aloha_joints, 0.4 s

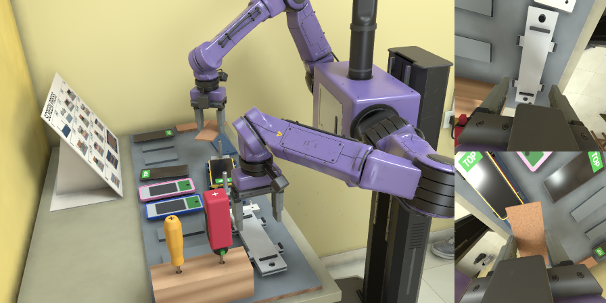R joints 162 2 26 103 9 -74 -15, 456 -99 138, 0 -1 -100, 91 -42 1, 55. L joints 153 79 42 124 -34 -118 2, 392 329 98, 0 0 -100, -98 -18 0, 77. Torso joints 656. Base. Camera 514 1119 662, -7 -89 -45, -99 11 -6
[2.668, 1.379, 0.729, 2.168, -0.594, -2.064, 0.029, 0.82, 2.834, 0.038, 0.454, 1.797, 0.159, -1.287, -0.263, 0.58, 0.656, 0.000, 0.000, 0.000]

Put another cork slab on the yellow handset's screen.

[2.668, 1.379, 0.729, 2.168, -0.594, -2.063, 0.029, 0.82, 2.708, -0.108, 0.683, 1.633, 0.150, -1.307, -0.377, 0.54, 0.656, 0.000, 0.000, 0.000]
